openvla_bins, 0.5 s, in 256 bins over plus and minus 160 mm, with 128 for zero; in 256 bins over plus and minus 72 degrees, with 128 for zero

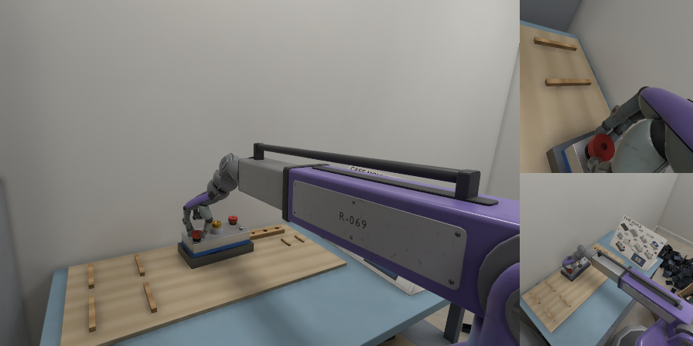R -184 173 842, -4 98 21, -93 -11 34, 23, tips 15 28 122, 24 65 123, 6 66 123, -8 30 73, -16 31 64. Base. Camera 473, 4 -97 -23

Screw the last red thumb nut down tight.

128 128 128 124 230 152 21 128 128 128 128 129 129 128 128 128 128 127 124 127 127 125 128 128 128
